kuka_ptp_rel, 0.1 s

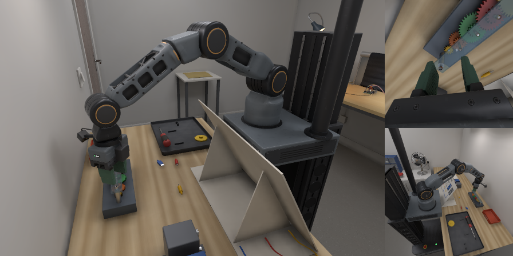R joints -16 56 65 0 59 -129, 622 161 116, 0 0 -100, -57 -82 0, 42. Torso joints 587. Base. Camera 566 717 498, -26 -86 -43, -96 29 -1

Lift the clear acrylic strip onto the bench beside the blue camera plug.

PTP_REL {A1 1.65, A2 -0.65, A3 1.28, A4 0.12, A5 -0.65, A6 9.58}
